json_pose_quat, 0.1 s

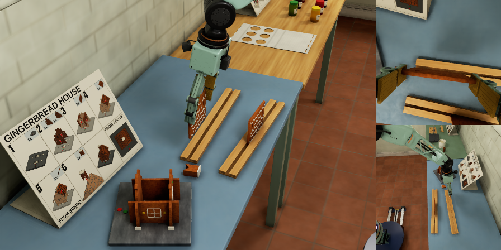R 855 299 167, 17 1 -98, 2 -100 0, 135. Base. Camera 367 1457 993, 34 -74 -58, -91 -41 -1
{"arm": {"position": [0.855, 0.299, 0.167], "rotation": [0.002, -0.996, -0.012, -0.088], "gripper": 0.135}, "base": [0.000, 0.000, 0.000]}

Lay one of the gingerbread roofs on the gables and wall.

{"arm": {"position": [0.855, 0.307, 0.168], "gripper": 0.134}}
